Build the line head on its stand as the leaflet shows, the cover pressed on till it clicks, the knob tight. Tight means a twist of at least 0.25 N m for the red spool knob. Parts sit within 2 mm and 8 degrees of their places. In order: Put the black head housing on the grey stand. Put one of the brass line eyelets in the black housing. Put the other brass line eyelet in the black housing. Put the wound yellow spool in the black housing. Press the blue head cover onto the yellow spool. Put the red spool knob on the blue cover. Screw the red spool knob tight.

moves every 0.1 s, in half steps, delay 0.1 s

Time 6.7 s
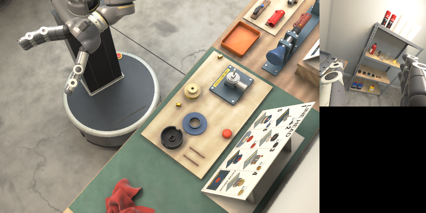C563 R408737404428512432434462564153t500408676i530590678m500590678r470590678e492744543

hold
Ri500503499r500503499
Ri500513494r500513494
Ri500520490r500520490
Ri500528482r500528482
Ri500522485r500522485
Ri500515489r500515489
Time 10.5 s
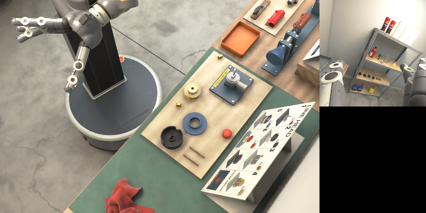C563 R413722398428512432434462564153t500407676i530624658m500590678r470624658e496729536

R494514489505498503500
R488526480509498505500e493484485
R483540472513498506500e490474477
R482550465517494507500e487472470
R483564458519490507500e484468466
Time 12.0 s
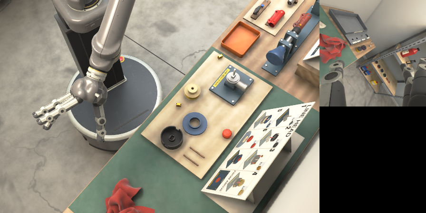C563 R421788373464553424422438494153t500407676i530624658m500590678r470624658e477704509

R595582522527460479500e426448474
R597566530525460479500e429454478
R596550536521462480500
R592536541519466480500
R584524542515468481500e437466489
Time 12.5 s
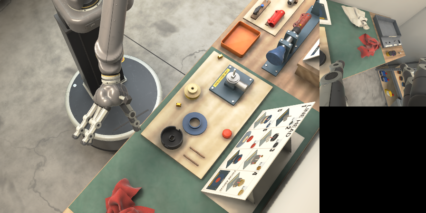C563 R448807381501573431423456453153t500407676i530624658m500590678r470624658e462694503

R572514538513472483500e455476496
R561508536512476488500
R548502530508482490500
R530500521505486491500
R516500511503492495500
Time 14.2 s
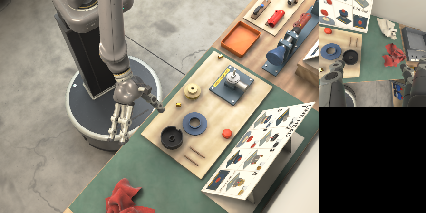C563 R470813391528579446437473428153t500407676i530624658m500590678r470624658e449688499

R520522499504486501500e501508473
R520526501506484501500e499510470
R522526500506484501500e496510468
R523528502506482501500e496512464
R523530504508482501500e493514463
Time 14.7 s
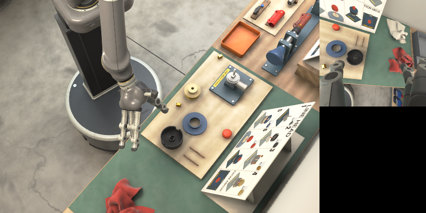C563 R476819391534582454448476418153t500407676i530624658m500590678r470624658e449691491

R525530504510482498500e489514461
R523530504510480498500e487514458
R521528506510480496500e485514458
R522526508510480496500e483514458
R522524508510482496500e478514457
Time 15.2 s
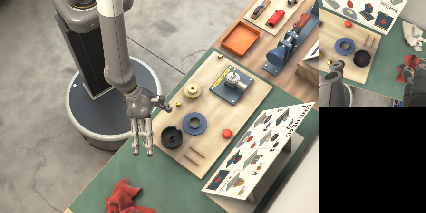C563 R483828393542585468464483408153t500407676i530624658m500590678r470624658e446695480

R521520506509482494500e475514460
R517518507509482492500e475516460
R516514507507484493500e471514462
R515508505507484493500e470514467
R515506505507484491500e470516469
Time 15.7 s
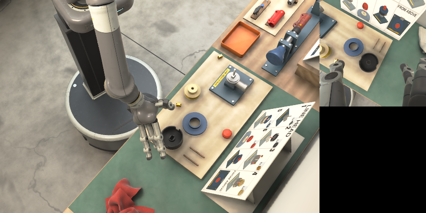C563 R489833395550585483480492402153t500407676i530624658m500590678r470624658e440699469

R513504504505486491500e471514471
R511502502505488493500e473510472
R508498501505490493500e474510476
R506498501503492493500e475510482
R504498499503492493500
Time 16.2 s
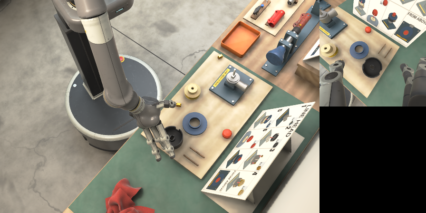C563 R492834396558582494492498400153t500407676i530624658m500590678r470624658e432702461

R504496499503494495500e481506487
R504496499501496496500
hold
hold
hold
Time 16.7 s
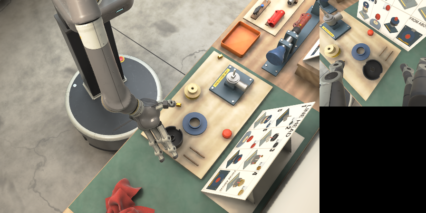C563 R493833396561579498497500400153t500407676i530624658m500590678r470624658e428704458

hold
R500502500t500501500m500499500
R500516500500498500500t500509500m500491500
R500534500t500512500m500488500
R500546498t500511500m500489500
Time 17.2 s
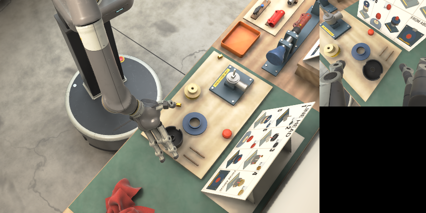C563 R493836396561579499498500400150t500412677i530624658m500585679r470624658e428705457

R498546498t500509499m500490499e495528472
R498536500t500508499m500489499e492522477
R498524500t500507500m500489500
Rt500507500m500489500
Rt500507500m500494500
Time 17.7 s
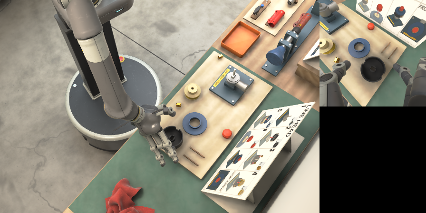C563 R493846396561579499498500400119t500426676i530624658m500568678r470624658e428711451

R500500500t500507500m500495500
Rt500508500m500498500
Rt500504501i500499500m500486500r500499500
Rt500499500i500501499m500499500r500501499
Rt500502499
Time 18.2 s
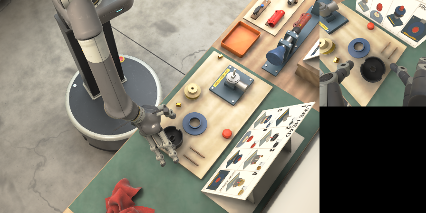C563 R493846396561579499498500400100t500434677i530622660m500557678r470622660e428711451

Rt500503499i500503497r500503497
R500502500i500504496r500504496
R498516500
R494532499i500503497m500501500r500503497
R493544497
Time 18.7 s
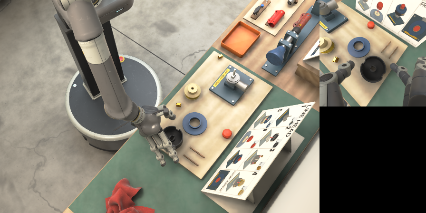C563 R493848396561579499498500400101t500436676i530621660m500561678r470621660e428712450

R496546499t500503500i500504496m500497500r500504496
R498538500t500504500i500504497m500493500r500504497
R500524500500500500500t500503500i500505496m500497500r500505496
R500512500t500505500i500503497m500493500r500503497
Rt500501500i500502498m500502500r500502498
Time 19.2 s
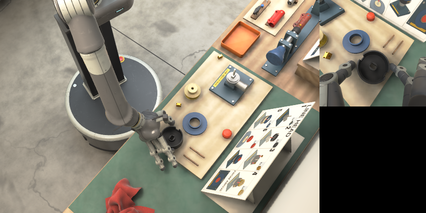C563 R492858396561579499498500400094t500439676i530623658m500556678r470623658e428719445

Ri500502498m500502500r500502498
Ri500505496r500504496
Rt500503500i500503497m500495500r500503497
Rt500505500m500495500
Rm500495500
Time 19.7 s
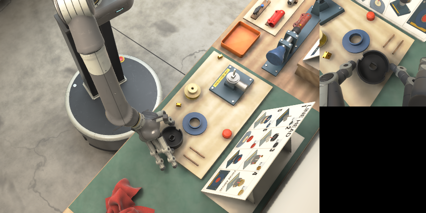C563 R492858396561579499498500400092t500441676i530624657m500555678r470621660e428720445

Rm500497500
Rt500504500
Rt500504500i500499501m500492500r500503497
Rt500510500i500493506m500483499r500499501
Rt500515499m500475497r500495504
Ri500492506m500477497r500493506
Rt500516498i500492506m500477496r500492506
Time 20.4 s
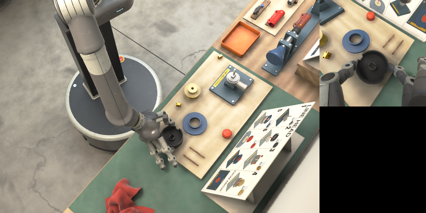C563 R492858396561579499498500400083t500445676i530619662m500550678r470618663e428720445

Rt500514499i500492506m500480497r500493505
Rt500512499i500492505m500482498r500495504
R500496502t500511499i500492505m500484498
R507480507t500509499i500492505m500486498
R517462517t500509500i500492505
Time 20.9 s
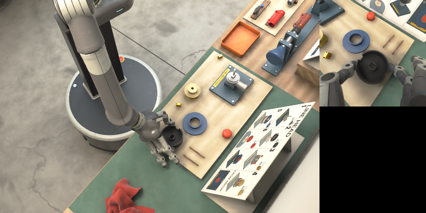C563 R492857396561579499498500400083t500445676i530607670m500551678r470608670e428719445

R537452536500502500500i500492505m500486499r500499500
R554448552i500493503
R563448560500502500500r500498501
R568448561t500510499i500497501m500485498r500494503e518456548
R566450564500502500500i500497501m500484498e516460548
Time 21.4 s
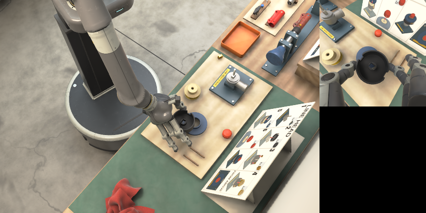C563 R505844408561579497496500400083t500445676i530597675m500551678r470607671e432708455

R566452564502504500500t500511499m500483498r500494503e521464549
R568454565t500510499m500484498r500495503e521466549
R570456565500502500500m500485499r500495502e521470549
R570458565500502500500e521472549
R568458565500504500500t500509500m500486499e522476547
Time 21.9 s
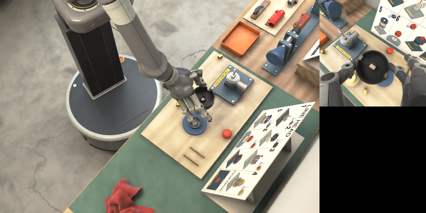C563 R525831426561579496493500400083t500446676i530594676m500551678r470598675e437698469

R569460567t500509500m500483498r500498501e522478547
R571464567500502500500t500514499i500501500m500477497r500499500e526484544
R572470567500504500500t500516499m500475496e528488542
R572476567r500499500e531494539
R566492562500502500500i500499500e535502528
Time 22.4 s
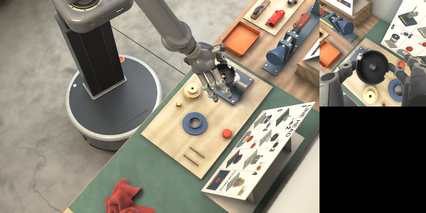C563 R544821445561579494489500401082t500446676i530596676m500551678r470595676e444693482

R556508553e538508520
R534518533e527512501
R515522514
R502514502
hold
